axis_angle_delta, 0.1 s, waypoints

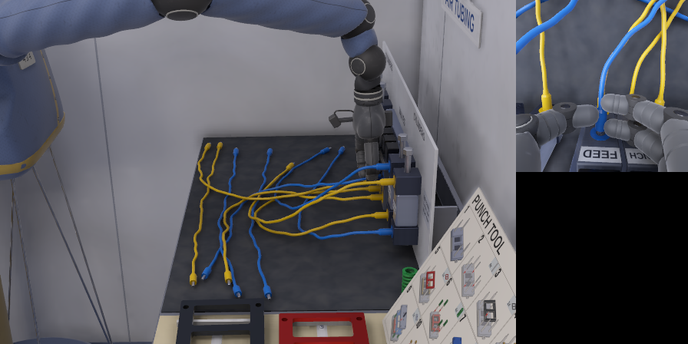R 936 -198 105, 5 -1 -100, 0 100 -1, 3, tips 0 -15 159, 15 8 161, -15 13 160. Base. Camera 775 -1791 821, -5 91 -40, 100 4 -3

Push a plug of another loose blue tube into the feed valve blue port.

position: 0.6 0.0 -0.1; rotation: 0.00 0.21 0.98 0.1; gripper: 0.0; thumb: 0.0 0.5 -0.2; index: 0.0 -0.5 -0.3; middle: 0.0 -0.3 -0.1
base: 0.0 0.0 0.0
